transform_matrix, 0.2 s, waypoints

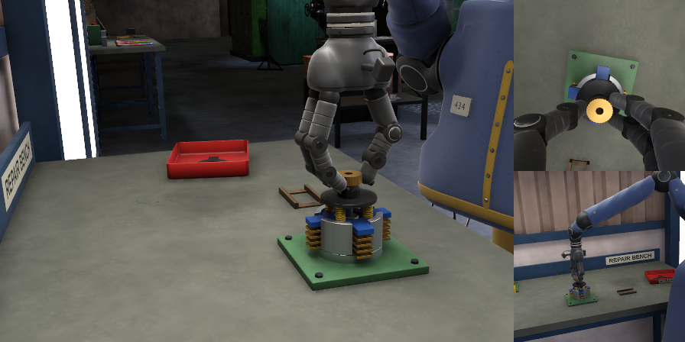R 701 273 125, 1 1 -100, 99 -15 1, 28, tips 0 -28 177, 15 23 179, -15 22 179. Base. Camera 1172 902 347, -45 -85 -27, -88 48 -4
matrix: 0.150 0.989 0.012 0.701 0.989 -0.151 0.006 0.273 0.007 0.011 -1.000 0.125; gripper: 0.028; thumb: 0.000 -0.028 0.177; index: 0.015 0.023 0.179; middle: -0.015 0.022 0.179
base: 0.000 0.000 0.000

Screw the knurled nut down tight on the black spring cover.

matrix: 0.261 0.965 0.011 0.701 0.965 -0.261 0.004 0.273 0.007 0.010 -1.000 0.124; gripper: 0.011; thumb: 0.000 -0.010 0.170; index: 0.015 0.014 0.175; middle: -0.015 0.014 0.175
